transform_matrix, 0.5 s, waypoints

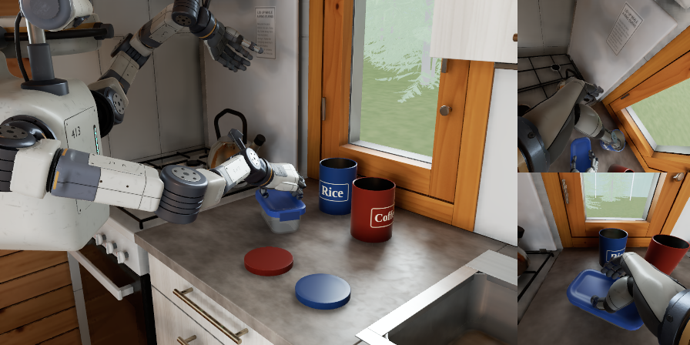R 441 319 84, -11 61 -78, 90 40 19, 52, tips 18 14 124, 21 82 125, 4 82 125, -9 82 119, -27 85 109. L 373 424 415, 85 17 -50, 34 -90 27, 96, tips 15 12 123, 21 -106 124, 4 -106 125, -13 -107 122, -28 -104 102. Camera 507 -868 534, -9 94 -32, 100 9 -2
right matrix: -0.426 0.898 -0.110 0.441 0.683 0.399 0.612 0.319 0.594 0.186 -0.783 0.084; gripper: 0.052; thumb: 0.018 0.014 0.124; index: 0.021 0.082 0.125; middle: 0.004 0.082 0.125; ring: -0.009 0.082 0.119; little: -0.027 0.085 0.109
left matrix: 0.407 0.340 0.848 0.373 0.400 -0.901 0.169 0.424 0.821 0.270 -0.503 0.415; gripper: 0.096; thumb: 0.015 0.012 0.123; index: 0.021 -0.106 0.124; middle: 0.004 -0.106 0.125; ring: -0.013 -0.107 0.122; little: -0.028 -0.104 0.102

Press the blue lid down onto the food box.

right matrix: -0.391 0.909 -0.148 0.440 0.700 0.398 0.594 0.320 0.598 0.128 -0.791 0.097; gripper: 0.060; thumb: 0.012 0.006 0.124; middle: 0.004 0.083 0.125; ring: -0.017 0.084 0.124; little: -0.028 0.085 0.109
left matrix: 0.410 0.341 0.846 0.376 0.402 -0.900 0.168 0.427 0.819 0.272 -0.506 0.413
